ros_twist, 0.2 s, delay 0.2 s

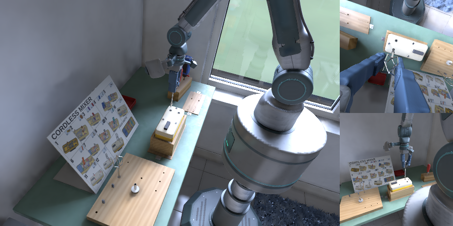R 450 -93 1047, -1 0 -100, 13 99 0, 27. Base. Camera 351 767 1661, 8 -75 -66, -97 -20 10

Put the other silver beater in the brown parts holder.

twist: {linear: {x: 0.055, y: 0.118, z: 0.014}, angular: {x: 0.00, y: 0.00, z: 0.00}}
gripper: {position: 0.000}
cmd_vel: {linear: {x: 0.000, y: 0.000}, angular: {z: 0.00}}
